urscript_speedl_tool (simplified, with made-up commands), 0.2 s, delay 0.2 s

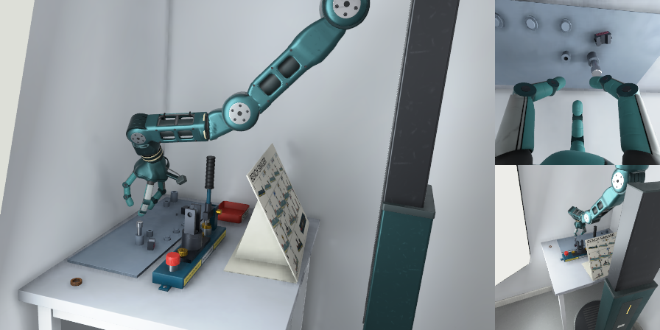R -268 455 1207, -25 97 5, -66 -13 -74, 45, tips 0 -31 153, 27 15 153, -27 16 152. Base. Camera 563, 2 25 97, 100 -8 0

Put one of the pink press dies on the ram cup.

speedl(in_tool([0.001, -0.001, -0.002, 0.00, 0.00, 0.00]), a=5)
rq_move(176)
set_thumb([0.000, 0.000, 0.000])
set_index([0.000, 0.000, 0.000])
set_middle([0.000, 0.000, 0.000])
set_base([-0.007, 0.000, 0.00])
